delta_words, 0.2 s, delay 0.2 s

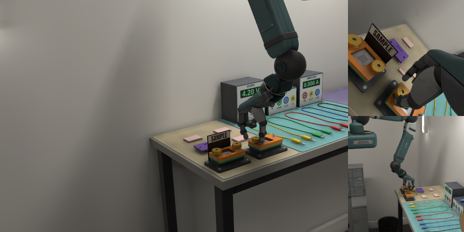R 191 377 1001, 0 100 0, -62 1 78, 23, tips 9 18 125, 15 68 125, 6 44 74. Camera 430, -2 29 96, 100 8 0

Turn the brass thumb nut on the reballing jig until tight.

R right 9 near 24 ccw 1 close 8t507507500i500501500m500500500
